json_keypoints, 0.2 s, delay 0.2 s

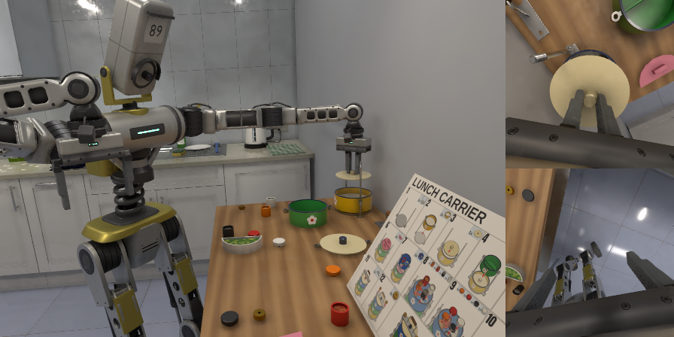R 310 -280 277, 0 0 -100, -29 -96 0, 110. L 495 568 148, 0 0 -100, -100 8 0, 21. Base. Camera 976 -631 481, -60 77 -24, 80 60 -6
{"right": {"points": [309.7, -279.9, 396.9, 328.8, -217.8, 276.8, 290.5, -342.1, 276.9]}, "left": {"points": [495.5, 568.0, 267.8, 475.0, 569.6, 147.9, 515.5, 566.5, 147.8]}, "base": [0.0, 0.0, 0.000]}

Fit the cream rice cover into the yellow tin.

{"right": {"points": [309.7, -279.9, 396.8, 328.8, -217.9, 276.8, 290.5, -342.2, 276.9]}, "left": {"points": [494.9, 567.5, 212.4, 479.9, 568.7, 92.4, 510.4, 566.3, 92.5]}}
